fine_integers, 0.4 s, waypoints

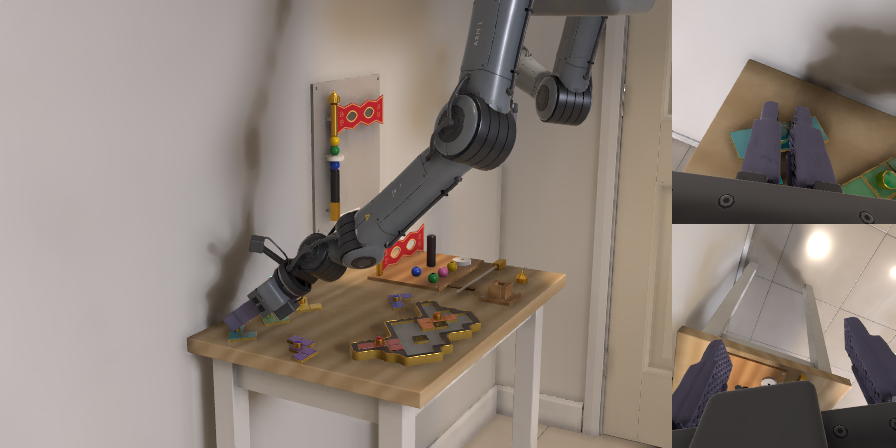R 364 -478 1006, 2 8 -100, -85 -53 -6, 94. L 478 396 787, 77 19 -61, 24 -97 0, 12. Base. Camera -472 1593 1333, 51 -83 -24, -85 -52 -1
36408,-47782,100646,-26809,14794,364,9400,47797,39595,78650,-27038,-3295,-13299,1221,0,0,0

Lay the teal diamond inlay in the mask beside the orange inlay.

36436,-47786,100658,-26811,14789,358,9400,47744,39536,81635,-27042,-3299,-13287,28,-12,6,0
